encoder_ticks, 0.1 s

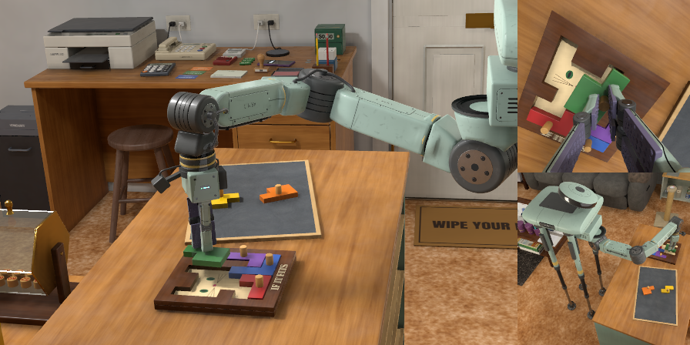R joints 22 104 -82 88 -76 99 38, 728 214 83, 0 -1 -100, 49 -87 1, 12. Torso joints 618. Base. Camera 290 1565 757, 22 -91 -36, -97 -21 -6
2301,3232,1115,3048,1181,3171,2482,12,618,0,0,2048

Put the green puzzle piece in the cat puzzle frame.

2302,3227,1112,3051,1176,3167,2467,0,618,0,0,2048
